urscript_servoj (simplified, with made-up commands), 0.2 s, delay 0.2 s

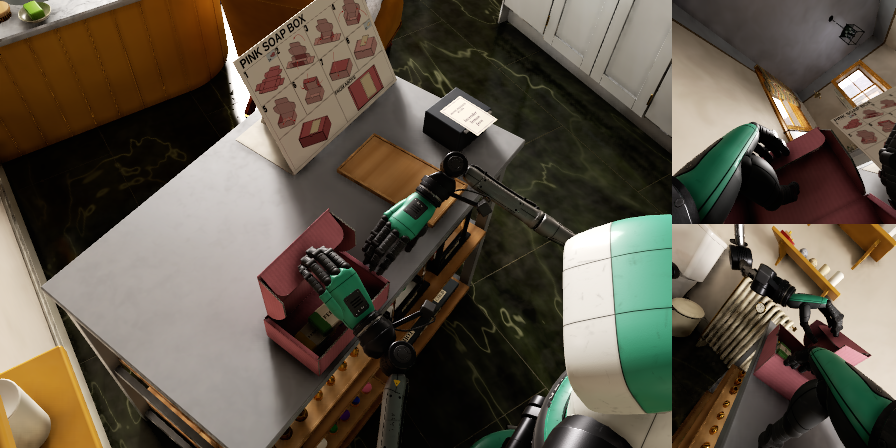R joints 34 30 -8 89 90 -85 -74, 525 -170 798, 13 39 -91, 5 92 40, 96, tips 15 -12 123, 21 102 125, 4 106 125, -13 107 122, -28 105 102. L joints 40 26 -60 107 -64 -49 96, 589 -20 899, 88 -25 -39, -40 2 -92, 43, tips 15 -18 124, 21 -72 125, 4 -79 126, -12 -77 122, -27 -78 109. Torso joints 178. Base. Camera 172 475 1904, 36 -47 -81, -80 -60 -1
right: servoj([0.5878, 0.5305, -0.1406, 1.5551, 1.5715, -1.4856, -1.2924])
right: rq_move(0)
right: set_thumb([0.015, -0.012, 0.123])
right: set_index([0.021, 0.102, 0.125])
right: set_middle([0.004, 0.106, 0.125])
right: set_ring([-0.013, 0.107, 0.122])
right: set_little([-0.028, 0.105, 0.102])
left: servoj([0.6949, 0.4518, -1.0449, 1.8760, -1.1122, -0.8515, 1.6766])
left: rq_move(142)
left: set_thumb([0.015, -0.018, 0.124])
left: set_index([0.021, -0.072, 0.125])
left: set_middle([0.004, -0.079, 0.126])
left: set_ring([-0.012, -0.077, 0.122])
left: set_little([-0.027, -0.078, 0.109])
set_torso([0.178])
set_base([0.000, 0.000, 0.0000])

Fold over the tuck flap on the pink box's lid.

right: servoj([0.5974, 0.5341, -0.1717, 1.5462, 1.5297, -1.4869, -1.2854])
right: rq_move(25)
right: set_index([0.023, 0.091, 0.128])
right: set_middle([0.004, 0.092, 0.127])
right: set_ring([-0.012, 0.107, 0.121])
right: set_little([-0.028, 0.104, 0.102])
left: servoj([0.7023, 0.4485, -1.0307, 1.8879, -0.9923, -0.8516, 1.5985])
left: rq_move(150)
left: set_index([0.021, -0.075, 0.125])
left: set_middle([0.004, -0.070, 0.124])
left: set_ring([-0.012, -0.075, 0.122])
set_torso([0.177])
set_base([0.000, 0.000, -0.0003])
